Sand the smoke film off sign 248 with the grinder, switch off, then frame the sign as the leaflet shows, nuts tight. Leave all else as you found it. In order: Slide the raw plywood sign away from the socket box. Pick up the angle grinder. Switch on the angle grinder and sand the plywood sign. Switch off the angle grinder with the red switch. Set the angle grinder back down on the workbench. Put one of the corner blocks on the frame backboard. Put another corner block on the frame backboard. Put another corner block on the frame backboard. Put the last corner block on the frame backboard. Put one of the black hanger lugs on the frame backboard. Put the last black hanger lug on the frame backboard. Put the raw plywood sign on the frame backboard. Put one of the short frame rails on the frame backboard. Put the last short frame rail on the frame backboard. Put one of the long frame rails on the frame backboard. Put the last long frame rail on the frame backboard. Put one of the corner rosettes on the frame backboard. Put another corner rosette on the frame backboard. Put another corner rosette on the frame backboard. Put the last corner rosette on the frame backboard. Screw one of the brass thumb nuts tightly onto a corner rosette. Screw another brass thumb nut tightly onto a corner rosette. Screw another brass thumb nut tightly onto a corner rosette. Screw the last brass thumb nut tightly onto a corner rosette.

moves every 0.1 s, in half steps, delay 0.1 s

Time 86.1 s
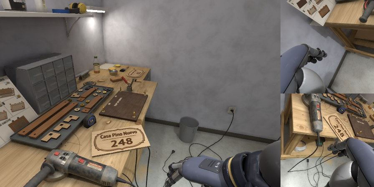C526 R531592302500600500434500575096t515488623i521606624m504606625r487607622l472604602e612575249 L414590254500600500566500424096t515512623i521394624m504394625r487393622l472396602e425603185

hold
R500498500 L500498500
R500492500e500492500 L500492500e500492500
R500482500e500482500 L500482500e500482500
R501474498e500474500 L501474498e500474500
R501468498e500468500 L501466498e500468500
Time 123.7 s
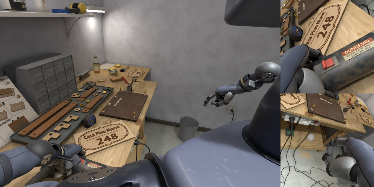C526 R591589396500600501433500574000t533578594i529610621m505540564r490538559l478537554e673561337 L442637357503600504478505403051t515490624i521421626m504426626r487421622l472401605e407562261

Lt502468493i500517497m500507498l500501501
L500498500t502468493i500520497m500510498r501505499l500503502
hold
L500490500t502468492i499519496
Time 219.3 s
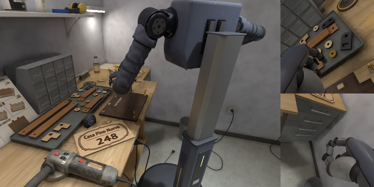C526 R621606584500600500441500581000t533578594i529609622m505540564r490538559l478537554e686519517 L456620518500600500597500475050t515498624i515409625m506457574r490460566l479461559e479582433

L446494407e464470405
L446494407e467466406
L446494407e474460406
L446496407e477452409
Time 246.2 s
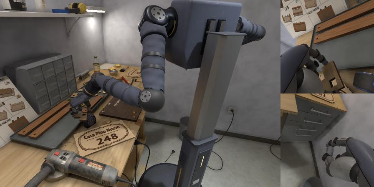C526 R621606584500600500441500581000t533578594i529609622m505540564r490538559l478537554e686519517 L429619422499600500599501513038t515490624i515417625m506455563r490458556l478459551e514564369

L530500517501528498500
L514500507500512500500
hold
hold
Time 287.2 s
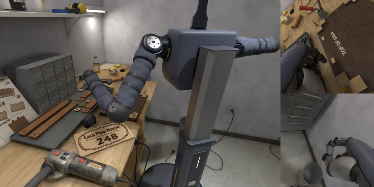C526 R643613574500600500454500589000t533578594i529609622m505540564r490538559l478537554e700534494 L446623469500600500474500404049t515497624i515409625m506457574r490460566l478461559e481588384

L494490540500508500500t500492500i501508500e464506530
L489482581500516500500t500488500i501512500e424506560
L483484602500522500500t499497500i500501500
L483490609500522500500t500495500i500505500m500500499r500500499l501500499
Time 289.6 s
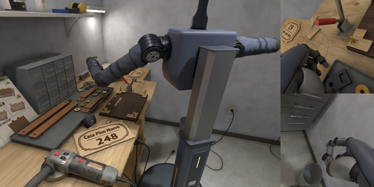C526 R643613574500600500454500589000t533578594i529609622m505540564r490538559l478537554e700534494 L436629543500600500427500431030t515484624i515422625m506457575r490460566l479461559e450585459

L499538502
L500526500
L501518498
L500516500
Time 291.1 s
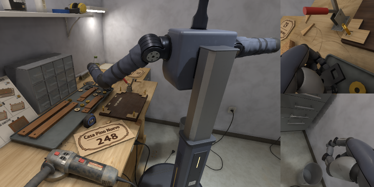C526 R643613574500600500454500589000t533578594i529609622m505540564r490538559l478537554e700534494 L436637544500600501427500432021t515478625i515428626m506457574r490460565l479461559e452586460

Li501511498m500500497r500500497l501500497
Lm500500497r500500497l501500497
Lm500500497
Lm500500497r500500497l500500498
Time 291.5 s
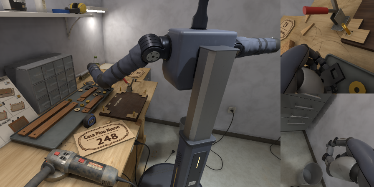C526 R643613574500600500454500589000t533578594i529609622m505540564r490538559l478537554e700534494 L436638544499600500427500432019t515477624i515429625m507457570r490460562l479461555e452586460

hold
L500496500m500500497r500499497l500499498
L500492500
L500484500m500500497
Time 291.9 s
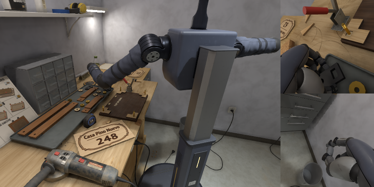C526 R643613574500600500454500589000t533578594i529609622m505540564r490538559l478537554e700534494 L436637544499600500427500432019t515477624i515429625m507456567r491460559l479461553e452586460

L500476500r499499499l500499499
L501468498
L502462494500496500500m500499499r499499499
L510470478500486500500
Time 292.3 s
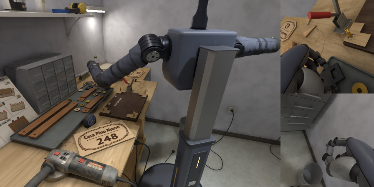C526 R643613574500600500454500589000t533578594i529609622m505540564r490538559l478537554e700534494 L436632543499600500427500432019t515477624i515429625m507456564r490459557l479459552e451585459

L520482460501474498500m500499499r500498499l500499499
L524490451501468498500
L524492449498468499500
L526496450498468499500
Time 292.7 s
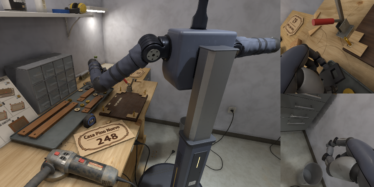C526 R643613574500600500454500589000t533578594i529609622m505540564r490538559l478537554e700534494 L440628536499600501440500420020t515477624i515429625m507455563r490458556l478458551e450588445

L527498452500466500500
L528500450500466500500
L525500452501468498500
L520500460501476498500
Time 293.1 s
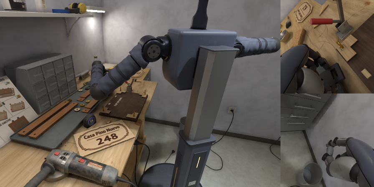C526 R643613574500600500454500589000t533578594i529609622m505540564r490538559l478537554e700534494 L446627525499600500462500407020t515477624i515429625m507455563r490457556l478458551e451589427

L514500473500482500500
L507500487
L501500496498498499500
hold
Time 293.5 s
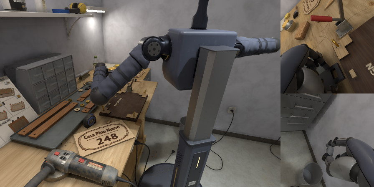C526 R643613574500600500454500589000t533578594i529609622m505540564r490538559l478537554e700534494 L449627519500600501476501403020t515477624i515429625m507455563r490457556l478458551e454590419

hold
L521502495500502500500
L542504489500504500500t500490498
L533508490
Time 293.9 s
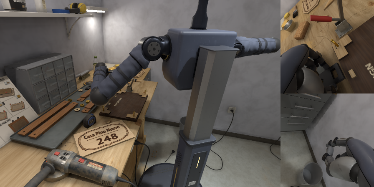C526 R643613574500600500454500589000t533578594i529609622m505540564r490538559l478537554e700534494 L451627518500600500475500403020t515477624i515429625m507455563r490457556l478458551e454590418

L516516497
L504534499
L500544500
L498534499
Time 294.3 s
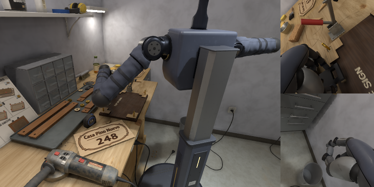C526 R643613574500600500454500589000t533578594i529609622m505540564r490538559l478537554e700534494 L455631517500600500474500403020t515477624i515429625m507455563r490457556l478458551e457592417

L501518498
hold
L500502500
hold
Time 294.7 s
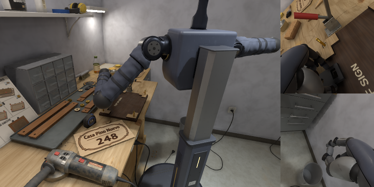C526 R643613574500600500454500589000t533578594i529609622m505540564r490538559l478537554e700534494 L455636517500600500474500403020t515477624i515429625m507455563r490457556l478458551e458593416

hold
L500504500
L500510500
L500514500
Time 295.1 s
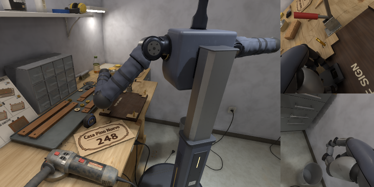C526 R643613574500600500454500589000t533578594i529609622m505540564r490538559l478537554e700534494 L455637517500600500474500403020t515477624i515429625m507455563r490457556l478458551e458593416

L500512500
hold
L500502500
hold
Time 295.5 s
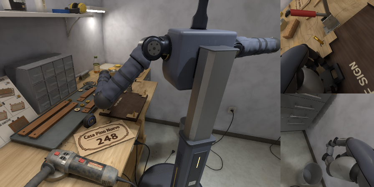C526 R643613574500600500454500589000t533578594i529609622m505540564r490538559l478537554e700534494 L455639517500600500474500403020t515477624i515429625m507455563r490457556l478458551e459594416

hold
Lt500495499i501506499
Lt500501500i500501500
Lt500502500i500498500
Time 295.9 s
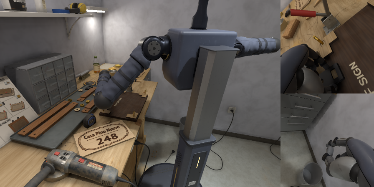C526 R643613574500600500454500589000t533578594i529609622m505540564r490538559l478537554e700534494 L455639517500600500474500403020t514477624i515429625m507455563r490457556l478458551e459594416

Lt500502500i500497500
Lt500502500i500497500
hold
hold
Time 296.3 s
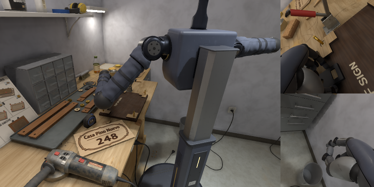C526 R643613574500600500454500589000t533578594i529609622m505540564r490538559l478537554e700534494 L455639517500600500474500403024t514480624i515426625m507455563r490457556l478458551e459594416

hold
L500494500
L500484500
L500468500m500501504r500500503l500501503
L500450500t500501500i500499500m500502507r500501504
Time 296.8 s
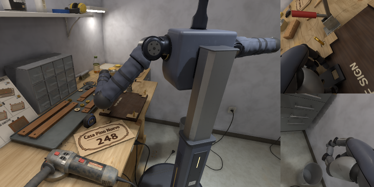C526 R643613574500600500454500589000t533578594i529609622m505540564r490538559l478537554e700534494 L455637517500600500474500403025t514481624i515425625m507455563r490457556l478458551e459593416

L490450505500494500500m500502507r500502507l501502506
L474470514500480500500m500500506l500501503
L460486522500472500500t501501500m500499505r500499503e503512520
L457492525500470500500r500500502l500500502
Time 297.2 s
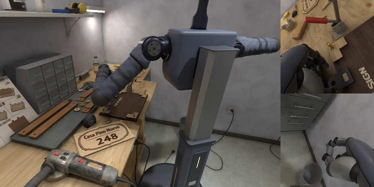C526 R643613574500600500454500589000t533578594i529609622m505540564r490538559l478537554e700534494 L453628518500600500481500402025t514481624i515424625m507457571r490459562l478460556e456591418

L455492525500468500500r500500502
L453492526500464500500
L450490527500464500500l500500502
L450492529499464502500r500501501
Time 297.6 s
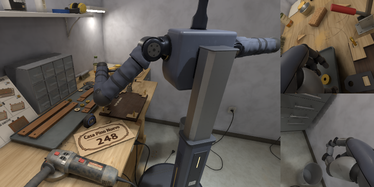C526 R643613574500600500454500589000t533578594i529609622m505540564r490538559l478537554e700534494 L442626524500600500506500400026t515482624i515424625m507456574r490459565l478460558e457594424

L449492531499462502500
L450494529500462500500l501501501
L450496529499462502500
L450496529499462502500
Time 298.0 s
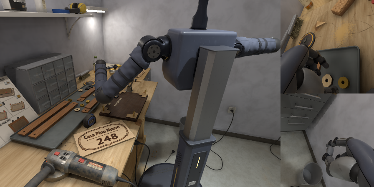C526 R643613574500600500454500589000t533578594i529609622m505540564r490538559l478537554e700534494 L431625531501600500535499406026t515482624i515424625m507456574r490460566l478461560e457595433

L448496528501464503500
L448498526501464503500
L450500527500462500500
L450500529500462500500
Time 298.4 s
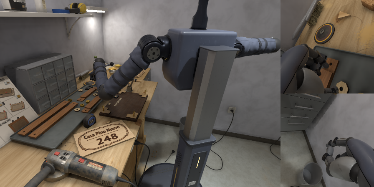C526 R643613574500600500454500589000t533578594i529609622m505540564r490538559l478537554e700534494 L420624537500600500560500420026t515482624i515424625m507456574r490460566l479461560e457596443

L450500529501462503500
L450502529499462502500
L450502529499464502500
L448502528499464502500
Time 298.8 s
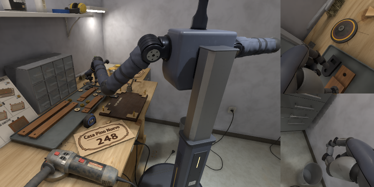C526 R643613574500600500454500589000t533578594i529609622m505540564r490538559l478537554e700534494 L408625543501600500581499441026t515482624i515424625m507456574r490460566l479461560e458594457

L455502525501466503500
L466500520501474503500
L479500512500484500500
L490500503
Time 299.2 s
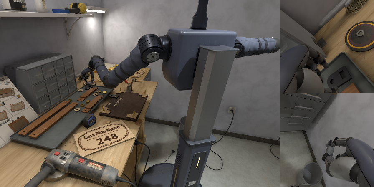C526 R643613574500600500454500589000t533578594i529609622m505540564r490538559l478537554e700534494 L398625549500600500593500462026t515482624i515424625m507456574r490460566l479461560e459590469

hold
hold
hold
L499512502
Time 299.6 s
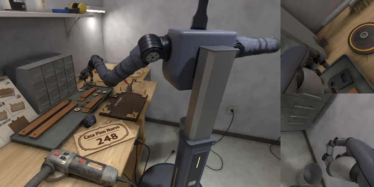C526 R643613574500600500454500589000t533578594i529609622m505540564r490538559l478537554e700534494 L397625549500600500594500465026t515482624i515424625m507456574r490460566l479461560e459589471

L497526501
L497540501
L497548501501500503500
L497540501
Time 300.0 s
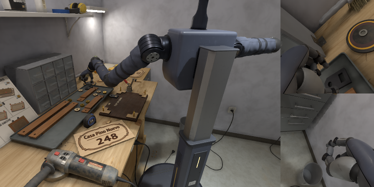C526 R643613574500600500454500589000t533578594i529609622m505540564r490538559l478537554e700534494 L397632550500600500594500465026t515482624i515424625m507456574r490460566l479461560e460590471

L497524501
L497510501
L496506501
L495504502
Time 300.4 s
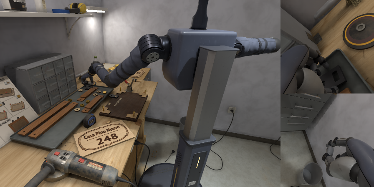C526 R643613574500600500454500589000t533578594i529609622m505540564r490538559l478537554e700534494 L396637550499600500594501465026t515482624i515424625m507456574r490460566l479461560e461590471

L495506502
hold
hold
hold
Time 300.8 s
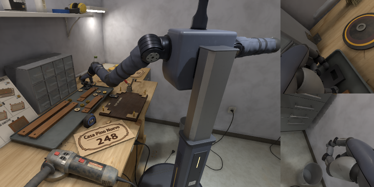C526 R643613574500600500454500589000t533578594i529609622m505540564r490538559l478537554e700534494 L395638550499600500594501465027t515482624i515424625m507456574r490460566l479461560e461590472

Lt500492500i500508500
Lt500498500i500502500
Lt500494499i501506499m500500499r500500499l500499498
Lt500491498i501509498m500500497r500500497l501500497
Lt500489498i501511498l501500497
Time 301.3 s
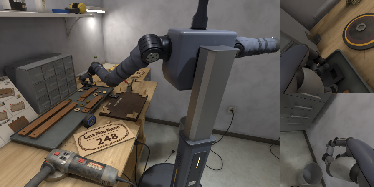C526 R643613574500600500454500589000t533578594i529609622m505540564r490538559l478537554e700534494 L395638550499600500594501465021t515478624i515428625m507456574r490460565l479461559e461590472

Lt501490499m500500497r500500497l501500497
Lt501490499m500500497r500500497
Lm500500497r500500497l500500498
Lm500500497r500500497l500500498
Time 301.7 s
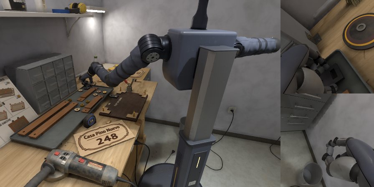C526 R643613574500600500454500589000t533578594i529609622m505540564r490538559l478537554e700534494 L395638550499600500594501465019t515477624i515429625m507456569r490460561l479461556e461590472

L500498500
L500494500m500500497r500499497l500499498
L500486500
L501480498m500500497l500499498
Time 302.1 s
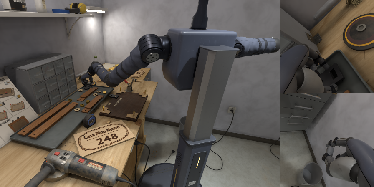C526 R643613574500600500454500589000t533578594i529609622m505540564r490538559l478537554e700534494 L395637550499600500594501465019t515477624i515429625m507456566r490460558l479460553e461590472

L501474498
L501464496500502500500m500499498r499499499l500499499
L511464487500510500500
L526476467498524499500
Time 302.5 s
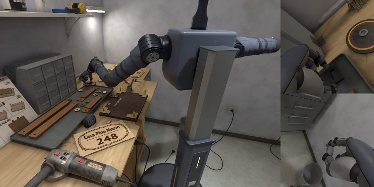C526 R643613574500600500454500589000t533578594i529609622m505540564r490538559l478537554e700534494 L396630550499600501593501463020t515477624i515429625m507456563r490459557l478459552e460589471

L537486454499532497500r500498499l500499499
L541490449501536498500
L543492449500536500500
L543492449500536500500
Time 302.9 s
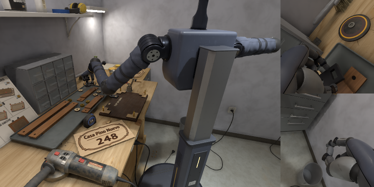C526 R643613574500600500454500589000t533578594i529609622m505540564r490538559l478537554e700534494 L404627540499600500581501442020t515477624i515429625m507455563r490457556l478458551e458594456

L543494449499536497500
L541494449499536497500
L541494449501536498500
L541496449501538498500
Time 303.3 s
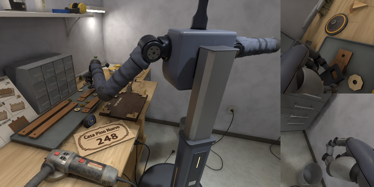C526 R643613574500600500454500589000t533578594i529609622m505540564r490538559l478537554e700534494 L413625529499600500563501422020t515477624i515429625m507455563r490457556l478458551e457596439

L541498449498536499500
L541498449500536500500
L541500451501536498500
L541502451499536497500
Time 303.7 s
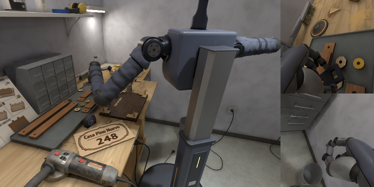C526 R643613574500600500454500589000t533578594i529609622m505540564r490538559l478537554e700534494 L423625517499600500539501408020t515477624i515429625m507455563r490457556l478458551e457594422

L541502449498536499500
L541504449500536500500
L541506449501536498500
L541506449499536497500
